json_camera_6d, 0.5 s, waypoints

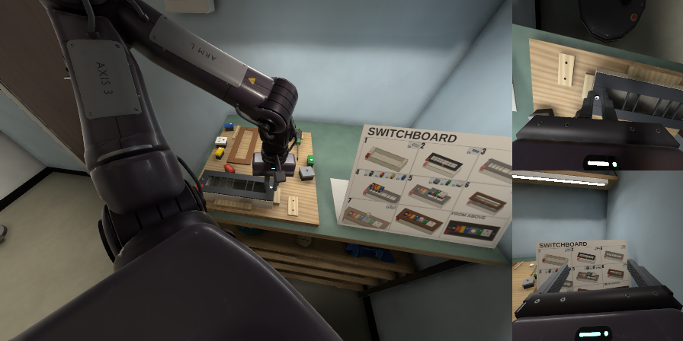R 442 91 214, 36 -63 69, 93 18 -32, 110. L 47 50 533, 0 68 73, -100 -3 3, 14. Base. Head 50 47. Camera 1365, 0 -68 -73
{"right": {"position": [0.442, 0.091, 0.214], "rotation": [-0.077, -0.752, -0.655, 0.931, 0.180, -0.317], "gripper": 0.110}, "left": {"position": [0.047, 0.050, 0.533], "rotation": [-0.041, 0.731, -0.681, -0.999, -0.028, 0.030], "gripper": 0.014}, "base": [0.000, 0.000, 0.000], "head": [0.881, 0.820]}

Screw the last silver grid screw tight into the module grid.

{"right": {"position": [0.442, 0.091, 0.214], "rotation": [-0.077, -0.752, -0.655, 0.931, 0.180, -0.317], "gripper": 0.110}, "left": {"position": [0.047, 0.049, 0.533], "rotation": [0.883, 0.341, -0.322, -0.469, 0.646, -0.602], "gripper": 0.014}, "base": [0.000, 0.000, 0.000], "head": [0.881, 0.820]}
